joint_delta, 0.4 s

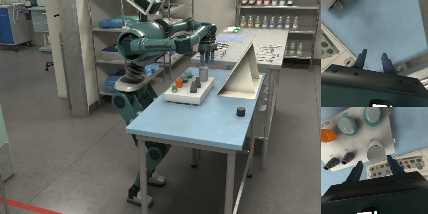R joints 95 7 -83 93 -84 97 -89, 395 46 170, -1 0 -100, 8 100 0, 69. L joints 88 76 -85 124 -89 92 -88, 360 318 115, 0 -1 -100, -71 71 -1, 43. Torso joints 377. Base. Camera 918 -1915 728, -36 85 -38, 93 37 -3

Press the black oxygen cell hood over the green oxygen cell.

R510602513440531515712497 B500500500
